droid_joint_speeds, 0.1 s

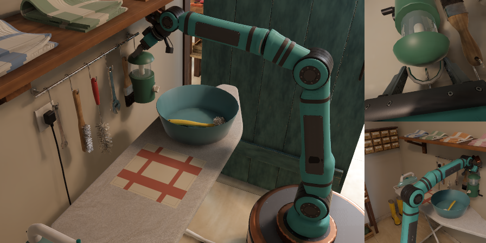R joints 45 7 79 1 50 -1, 642 -573 1153, 50 -49 -71, 69 72 -1, 77. Camera 941 858 1786, -27 -78 -57, -95 32 0

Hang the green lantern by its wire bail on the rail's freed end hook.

[0.00, -0.02, 0.11, 0.00, -0.10, 0.00, 0.39]
